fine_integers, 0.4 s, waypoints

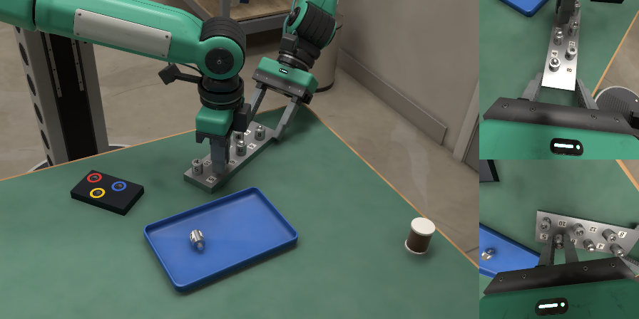R 703 17 34, 0 0 -100, -65 76 0, 18. L 642 150 18, 23 -67 -71, -94 -33 0, 60. Camera 1287 -364 594, -64 46 -62, 57 82 2
70279,1653,3435,-10835,29488,33,1756,64195,15027,1846,20805,-14760,8575,5980

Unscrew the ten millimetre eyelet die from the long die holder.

70338,1622,3366,-10746,29531,23,3256,64216,15025,1842,20882,-14688,8537,4978
